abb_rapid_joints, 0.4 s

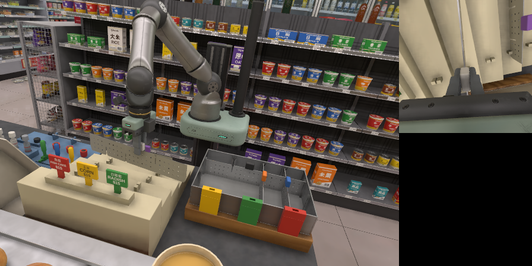R joints 56 43 60 107 -44 57 -59, 522 -106 142, 1 1 -100, -99 14 0, 14. Torso joints 569. Base. Camera 1139 206 548, -88 -18 -43, -25 96 11
MoveAbsJ [56.3,42.7,59.9,106.8,-43.9,57.1,-58.8], vmax, fine, tool0;
g_MoveTo 13.8;
Set_torso [569.2];
Set_base [0.0,0.0,0.0];

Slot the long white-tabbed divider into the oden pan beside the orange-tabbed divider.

MoveAbsJ [51.7,37.6,57.3,110.2,-39.1,53.9,-40.2], vmax, fine, tool0;
g_MoveTo 0.0;
Set_base [0.0,-0.1,0.0];
